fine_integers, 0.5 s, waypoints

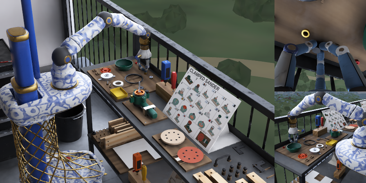R 646 106 26, 0 -1 -100, 7 100 -1, 11, tips 0 -17 146, 5 3 145, -15 10 146. Base. Camera -596 -2048 1298, 42 76 -50, 88 -48 0
64647,10588,2650,-1115,-31365,119,1132,0,-1721,14647,510,286,14524,-1509,967,14624,0,0,0

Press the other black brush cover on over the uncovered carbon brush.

63630,9864,4126,-845,-31403,4,0,0,-1280,14508,274,170,14408,-1118,580,14410,-12,21,1
